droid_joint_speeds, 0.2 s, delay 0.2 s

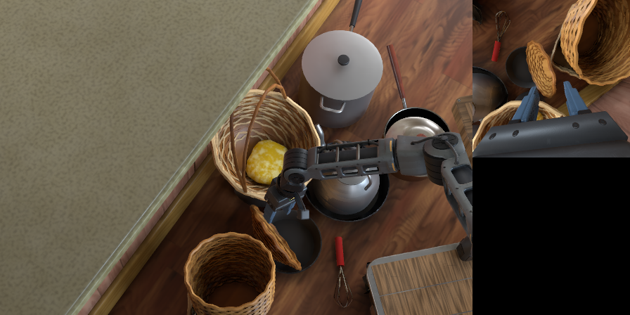R joints 104 59 -109 80 74 -60 50, 612 -416 314, 20 15 -97, 91 34 24, 50. Torso joints 14. Camera 899 264 2257, -10 -40 -91, -98 20 2

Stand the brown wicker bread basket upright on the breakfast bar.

[-0.11, -0.14, 0.01, -0.25, -0.03, 0.09, -0.10, 0.53, 0.000]
